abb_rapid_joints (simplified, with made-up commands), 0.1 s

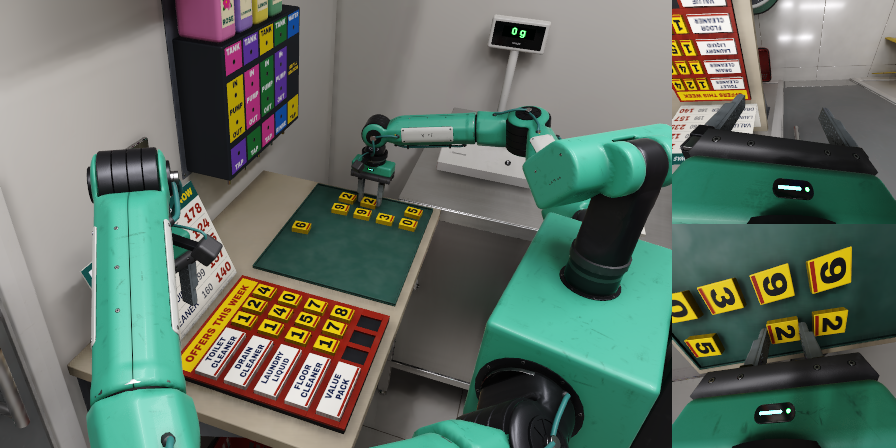R joints 105 59 -116 78 -80 78 -84, 646 -505 924, 1 0 -100, 98 17 1, 43. L joints 128 59 -99 99 -67 109 -137, 520 359 1211, 0 0 -100, 0 100 0, 110. Torso joints 595. Camera 65 701 1730, 41 -72 -56, -85 -52 5
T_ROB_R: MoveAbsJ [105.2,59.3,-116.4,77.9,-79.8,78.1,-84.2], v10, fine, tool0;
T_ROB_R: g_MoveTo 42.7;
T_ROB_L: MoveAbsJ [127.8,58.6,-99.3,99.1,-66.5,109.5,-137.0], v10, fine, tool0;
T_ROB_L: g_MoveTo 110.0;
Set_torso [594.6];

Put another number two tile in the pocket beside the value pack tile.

T_ROB_R: MoveAbsJ [108.5,59.0,-117.9,78.3,-78.4,79.9,-84.1], v150, fine, tool0;
T_ROB_R: g_MoveTo 32.9;
T_ROB_L: MoveAbsJ [127.8,58.7,-99.3,99.2,-66.6,109.4,-137.0], v10, fine, tool0;
